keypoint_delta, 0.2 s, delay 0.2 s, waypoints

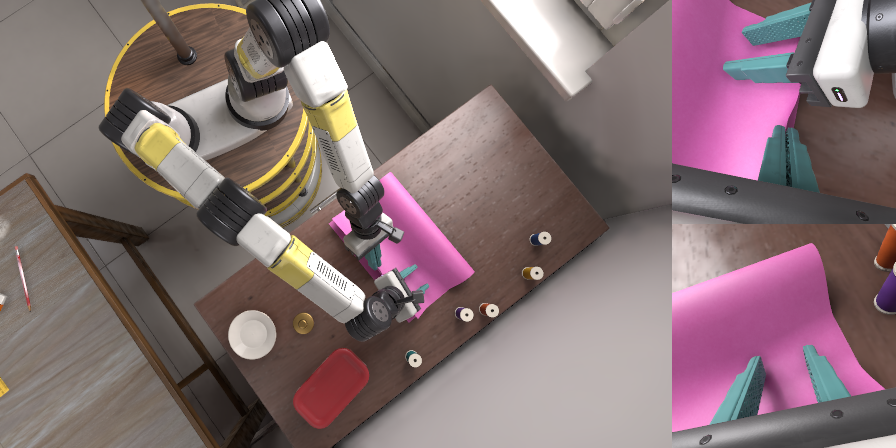R 202 1169 1, 53 79 32, 51 0 -86, 44. L 92 1138 39, 17 85 -50, -76 -21 -62, 2. Camera 1188, 0 99 12, 100 0 0

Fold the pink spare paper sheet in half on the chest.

R500503500499500500499501500 L500499499480496485521506519
